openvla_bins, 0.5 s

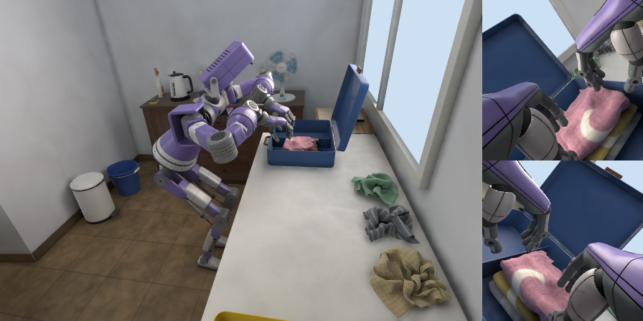R 195 -109 1307, 36 79 49, 92 -39 -5, 36, tips 15 21 124, 21 72 125, 4 72 125, -13 73 121. L 221 -165 1404, 31 89 32, -76 4 64, 37, tips 15 -21 124, 21 -72 125, 4 -72 125, -13 -73 122. Base. Camera 690, -7 -87 -49

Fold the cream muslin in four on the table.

115 111 97 121 100 145 95 128 128 128 128 128 128 128 128 128 128 128 128 121 96 122 147 128 157 98 128 128 128 128 128 128 128 128 128 128 128 128 128 128 128
